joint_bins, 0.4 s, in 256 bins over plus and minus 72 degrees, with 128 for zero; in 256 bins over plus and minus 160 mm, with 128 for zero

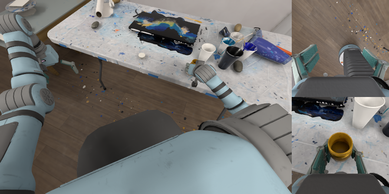R joints -5 45 114 8 -70 52, 432 -460 38, 65 -41 -64, -53 -85 0, 50. L joints 68 0 46 0 -115 0, 551 212 125, 0 0 -100, 0 -100 0, 120. Torso joints 245. Camera 81 -24 558, 45 -18 -88, -37 -93 0

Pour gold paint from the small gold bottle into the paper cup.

131 138 136 137 118 133 96 128 128 128 128 128 128 255 128
